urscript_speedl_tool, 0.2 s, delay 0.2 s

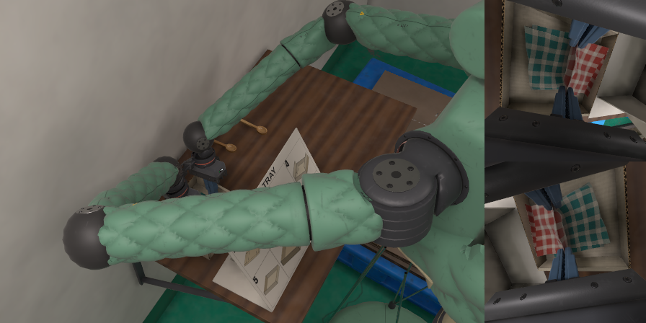R -96 1465 953, 16 94 -29, -80 30 53, 3. L -146 1465 878, 32 94 -7, 79 -31 -53, 3. Base. Camera 1534, 0 81 59, 100 1 0

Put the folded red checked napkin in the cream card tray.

speedl(in_tool([-0.005, 0.052, 0.019, -0.10, 0.00, -0.02]), a=5) # right
rq_move(245) # right
speedl(in_tool([-0.003, -0.052, 0.019, 0.11, 0.01, 0.02]), a=5) # left
rq_move(245) # left
set_base([0.000, 0.000, 0.00])
